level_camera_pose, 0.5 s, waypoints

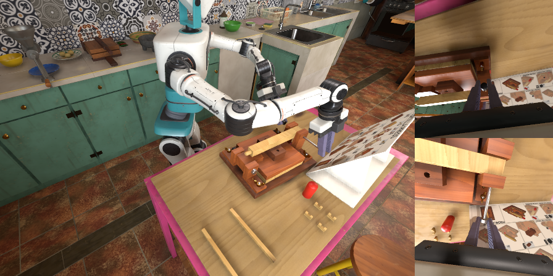R 455 543 520, 28 96 -6, 85 -21 49, 21. L 348 551 714, 35 71 -62, 87 1 50, 19. Base. Camera 678, 1 68 73, 100 -1 0
R614636380528596494585479549021 L587638428535571438587501550019 B500500500

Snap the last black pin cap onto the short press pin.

R612636383528596494585479549000 L587638428535571438587501550000
